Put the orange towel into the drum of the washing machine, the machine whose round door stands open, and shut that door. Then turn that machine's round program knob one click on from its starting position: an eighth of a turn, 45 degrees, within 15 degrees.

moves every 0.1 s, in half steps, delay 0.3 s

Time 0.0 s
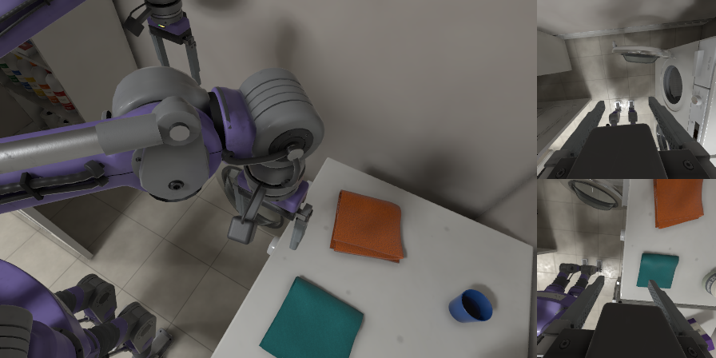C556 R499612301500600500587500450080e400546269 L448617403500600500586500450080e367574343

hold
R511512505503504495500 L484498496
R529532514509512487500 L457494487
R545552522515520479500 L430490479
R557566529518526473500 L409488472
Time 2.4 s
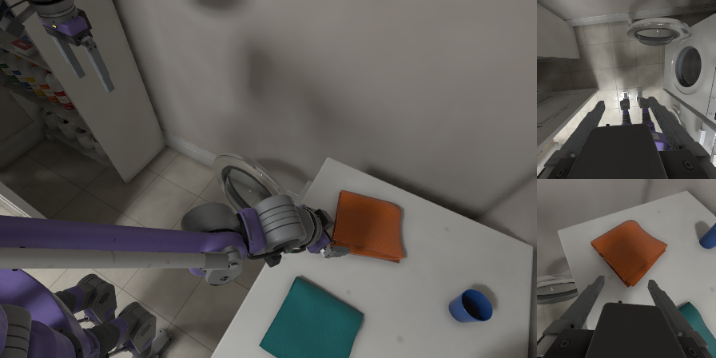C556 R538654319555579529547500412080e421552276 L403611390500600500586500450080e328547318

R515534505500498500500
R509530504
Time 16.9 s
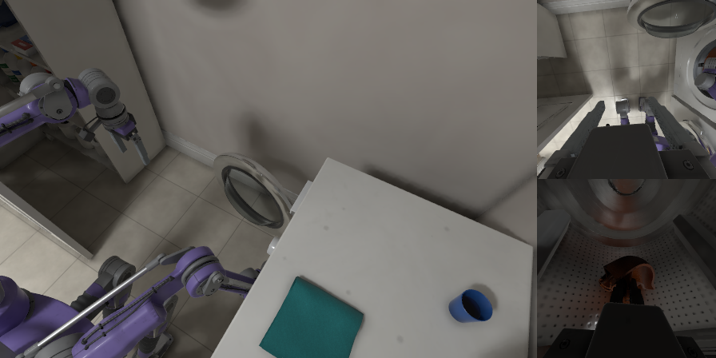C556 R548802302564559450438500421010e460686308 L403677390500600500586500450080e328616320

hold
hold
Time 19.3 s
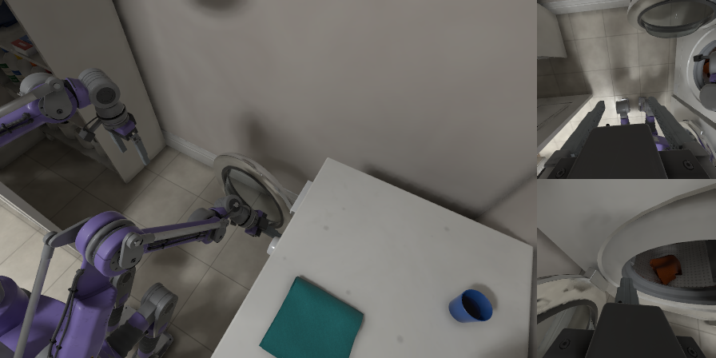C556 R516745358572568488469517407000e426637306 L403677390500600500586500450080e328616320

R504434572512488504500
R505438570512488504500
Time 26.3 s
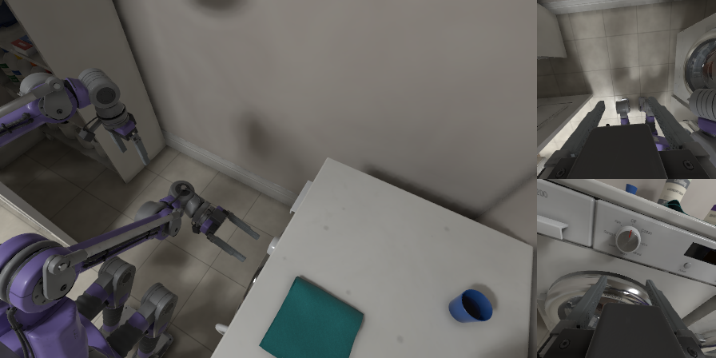C556 R491700329583526450454480414073e408620287 L403677390500600500586500450080e328616320

R507478504491498487500
hold
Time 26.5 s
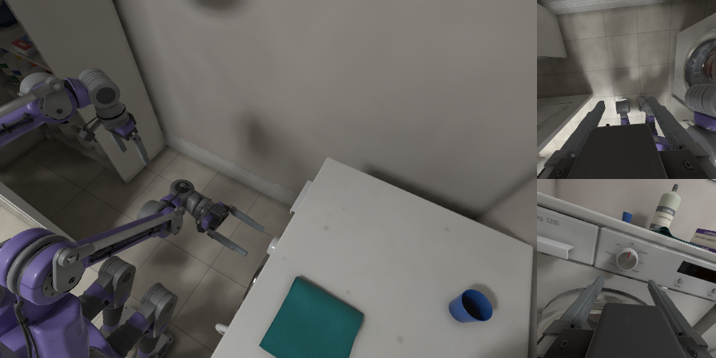C556 R493692331586510449452479415080e409621290 L403677390500600500586500450080e328616320

R500498500
hold
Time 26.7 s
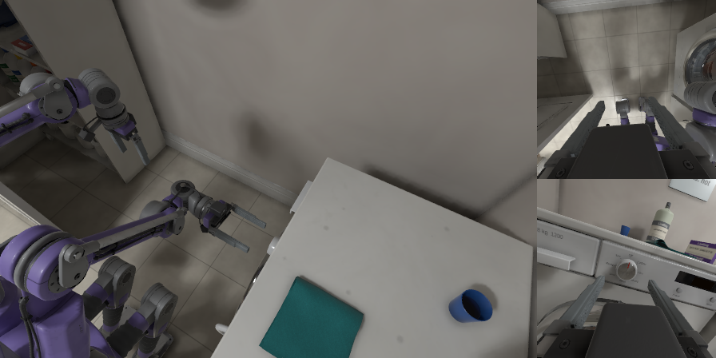C556 R495688331586501449451479415080e410622292 L403677390500600500586500450080e328616320

R503500499500500500495
R519500489
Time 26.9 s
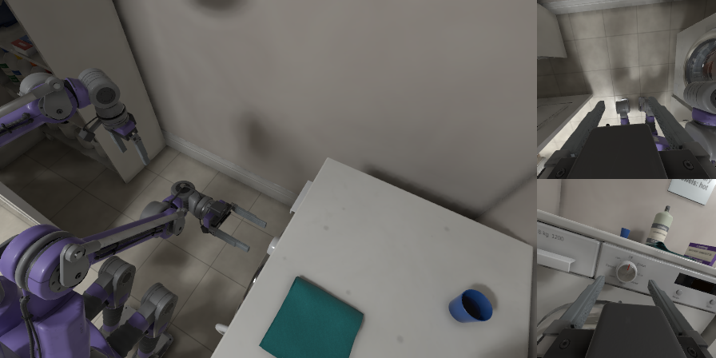C556 R495688331587500450451479415080e410622292 L403677390500600500586500450080e328616320

R536500478500500500492
R542500474
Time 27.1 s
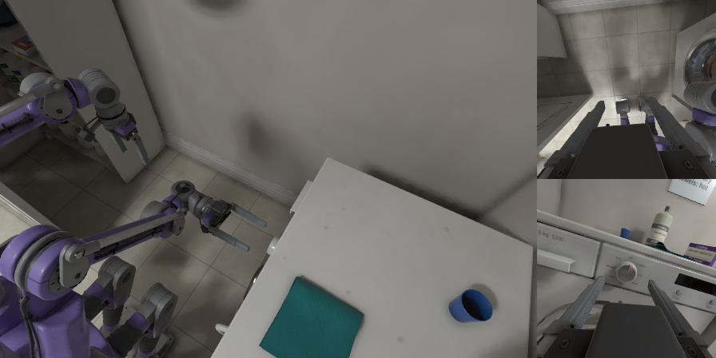C556 R495688331587500450451479415080e410622292 L403677390500600500586500450080e328616320

R538500477500500500497
R531500482
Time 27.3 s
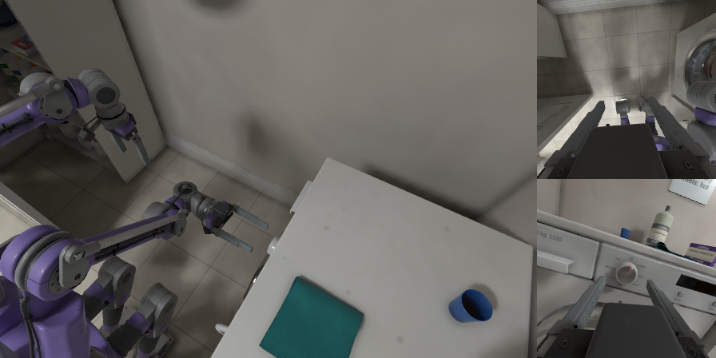C556 R497688330586500450451479415072e411622292 L403677390500600500586500450080e328616320

R525500486
R515500492
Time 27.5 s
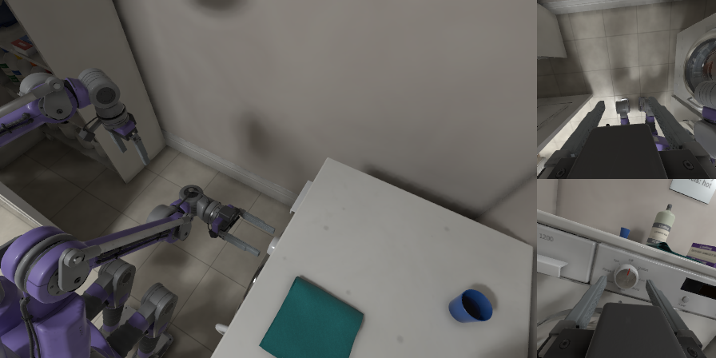C556 R502688327586500450451479415069e411622291 L403677390500600500586500450080e328616320

hold
hold
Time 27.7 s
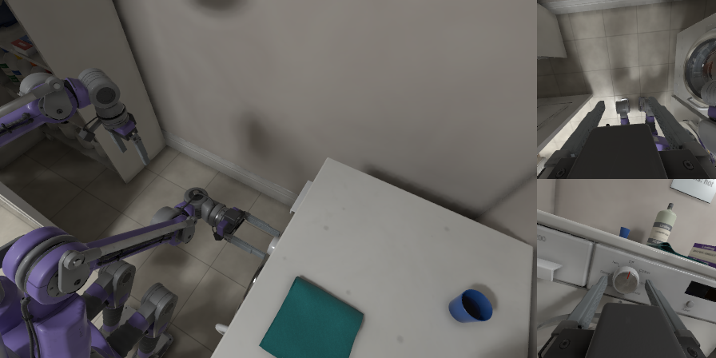C556 R505688325586500450451479415069e412622291 L403677390500600500586500450080e327616320

R500500500500500500460
R500500500500500500460
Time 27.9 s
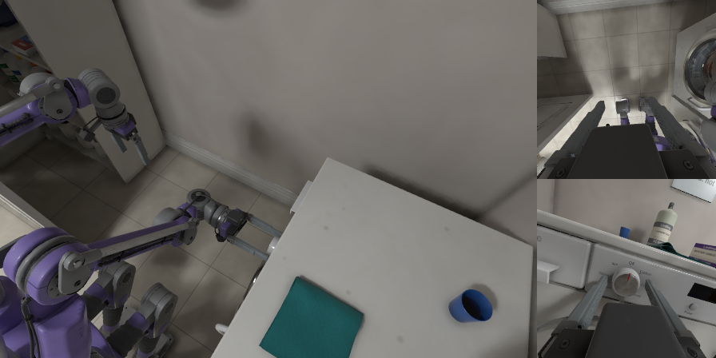C556 R506688324586500450451479415069e412622291 L403677390500600500586500450080e327616320

R500500500500500500460
R498500499500500500460
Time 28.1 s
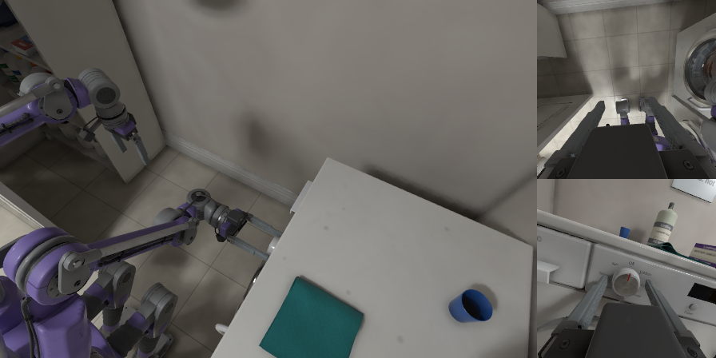C556 R506688324586500450451479415069e412622291 L403677390500600500586500450080e328616320

R498500499500500500490
R498500499500500500490
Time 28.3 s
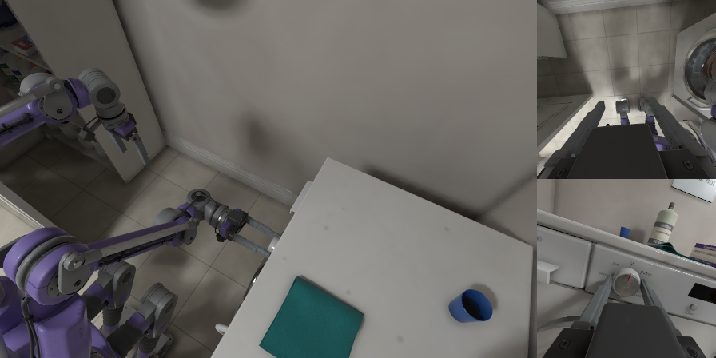C556 R507688324587500450451479415050e412622291 L403677390500600500586500450080e328616320

R498500499500500500490
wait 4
R498500499513500493500
R498500499525500486500
R498500499538500477500
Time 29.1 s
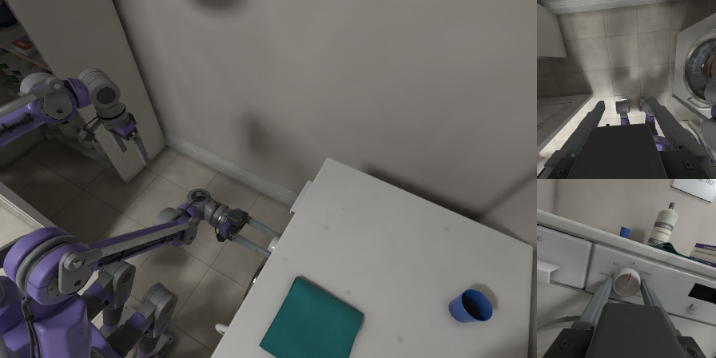C556 R507688324587500450451479415050e412622291 L403677390500600500586500450080e328616320

R498500499550500471500
R498500499557500466500
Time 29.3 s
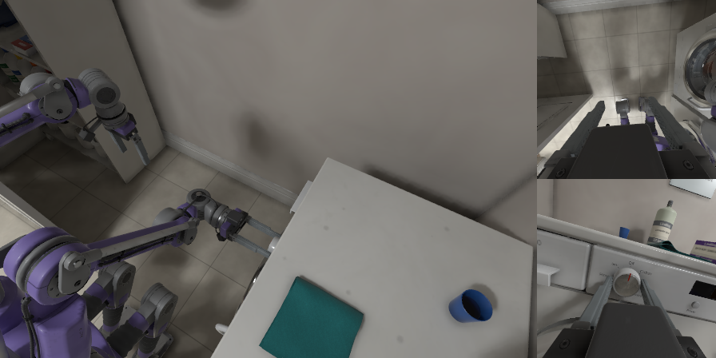C556 R507688324587500450450486414050e412622291 L403677390500600500586500450080e328616320

R498500499560500465500
R498500499554500469500
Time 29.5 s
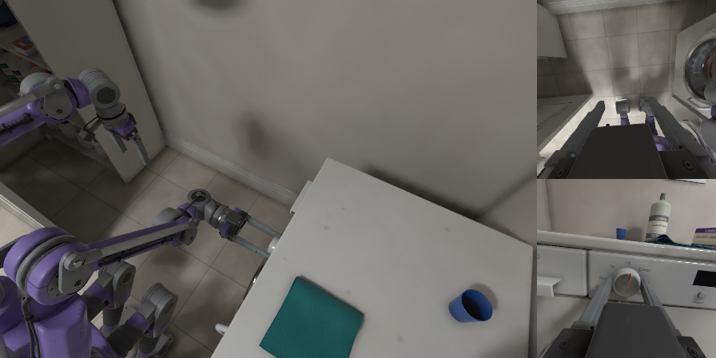C556 R507688324587500450450504413050e412622291 L403677390500600500586500450080e328616320

R498500499543500477500
R498500499525500486500
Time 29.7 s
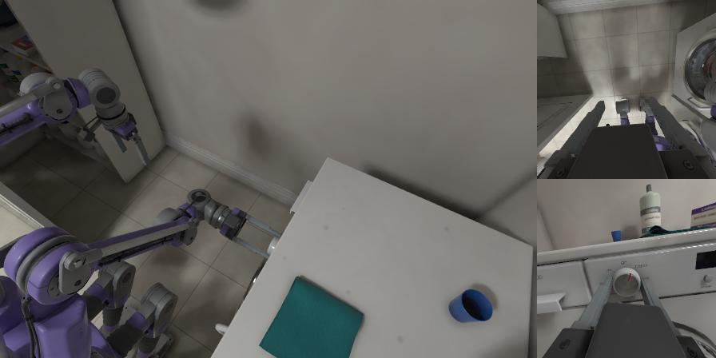C556 R507688324587500450452529417050e412622291 L403677390500600500586500450080e328616320

hold
hold
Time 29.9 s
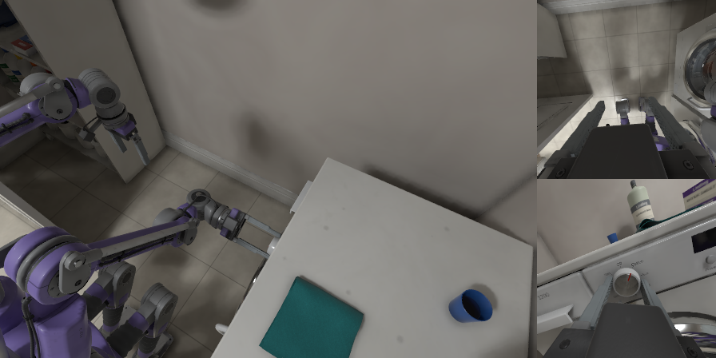C556 R507688324587500450456549424050e412622291 L403677390500600500586500450080e328616320

R498500499500500500518
hold
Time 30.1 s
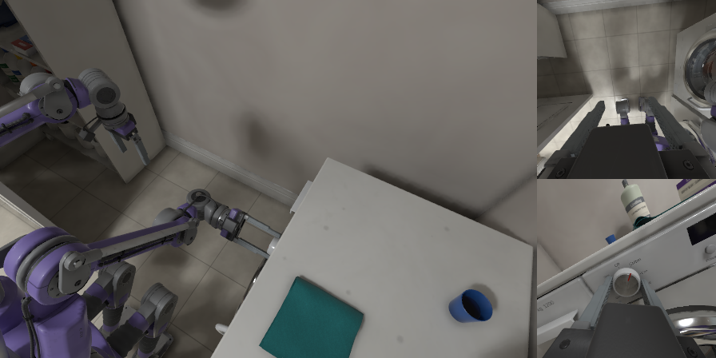C556 R507688324587500450458556428050e412622291 L403677390500600500586500450080e328616320

hold
hold
hold
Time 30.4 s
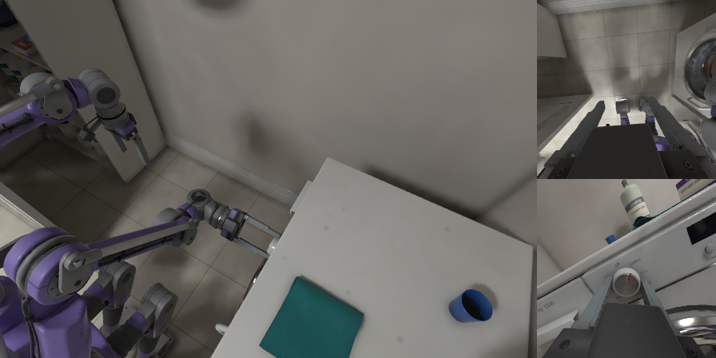C556 R507688324587500450459556428050e412622291 L403677390500600500586500450080e328616320

hold
R496500503500500500507
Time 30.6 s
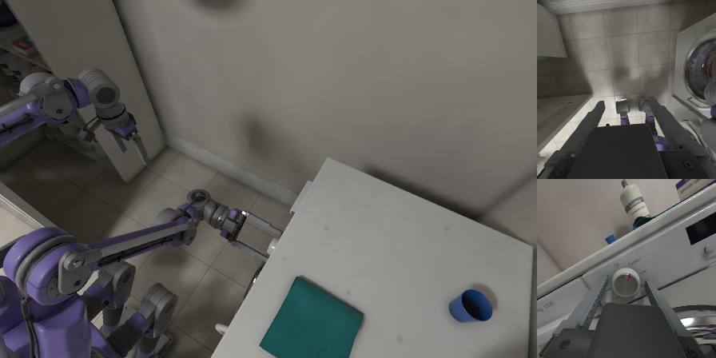C556 R506688324587500450458556428068e412622291 L403677390500600500586500450080e328616320

R478500513
R456500525500500500503
R437500536
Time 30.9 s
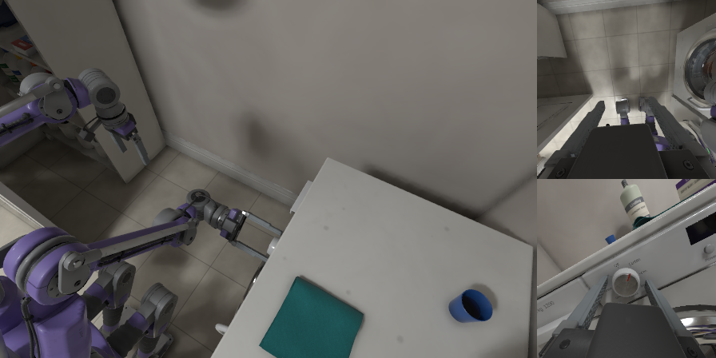C556 R506688324587500450459556428068e412622291 L403677390500600500586500450080e328616320

R430500541
R440500535
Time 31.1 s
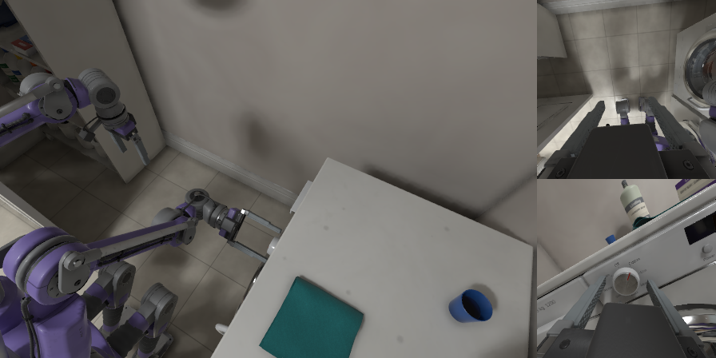C556 R504688325587500450459556428075e412622291 L403677390500600500586500450080e328616320

R456500525
R477500511
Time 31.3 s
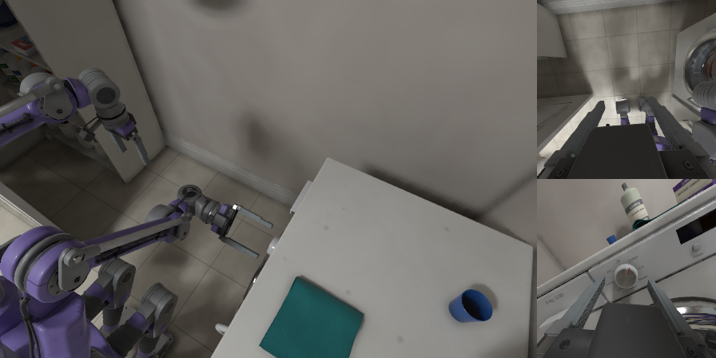C556 R498688329587500450459556428078e411622292 L403677390500600500586500450080e328616320

R492500503
hold
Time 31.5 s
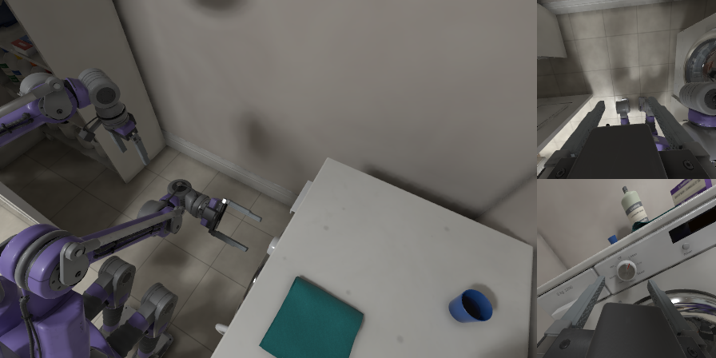C556 R491688333587500450459556428078e410623293 L403677390500600500586500450080e328616320

hold
hold
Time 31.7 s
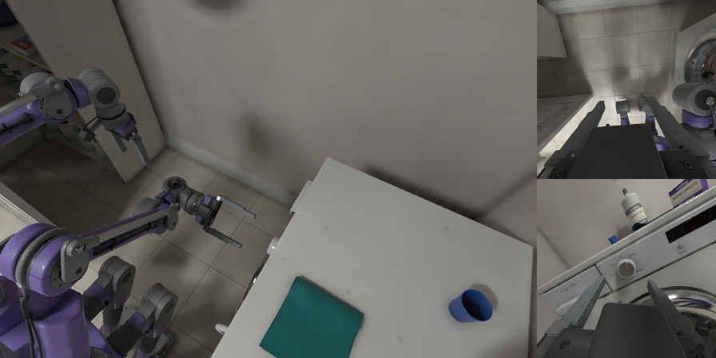C556 R488688335587500450459556428078e409623293 L403677390500600500586500450080e328616320

hold
hold
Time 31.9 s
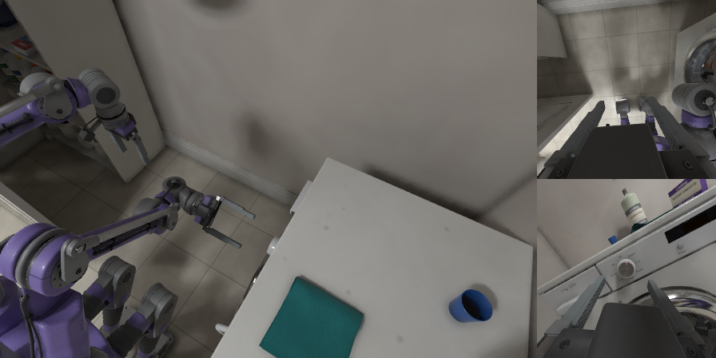C556 R488688335587500450459556428078e409623293 L403677390500600500586500450080e328616320

hold
hold
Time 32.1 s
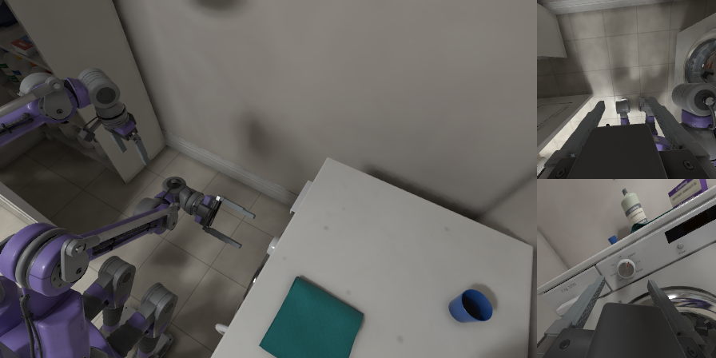C556 R488688335587500450459556428078e409623293 L403677390500600500586500450080e328616320

hold
hold
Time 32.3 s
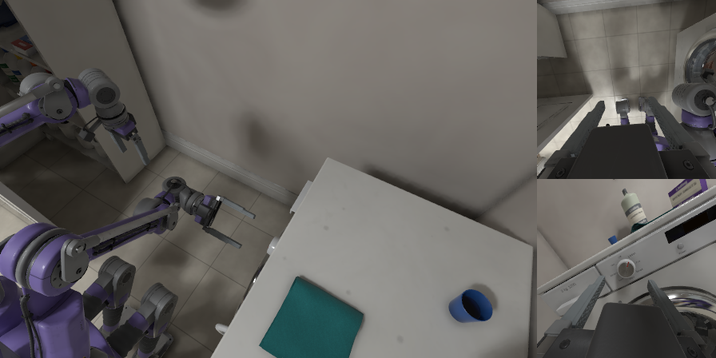C556 R488688335587500450459556428078e409623293 L403677390500600500586500450080e328616320

hold
hold
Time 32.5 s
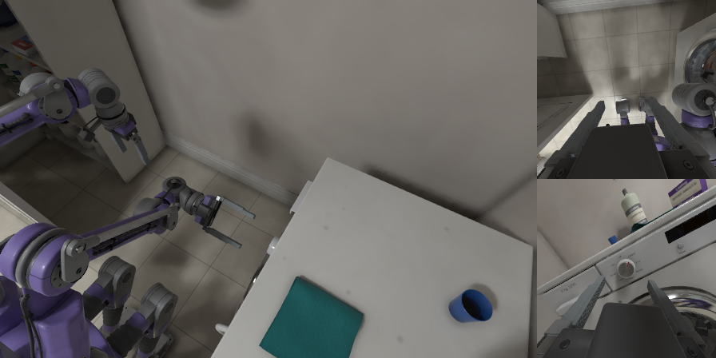C556 R488688335587500450459556428078e409623293 L403677390500600500586500450080e328616320

done
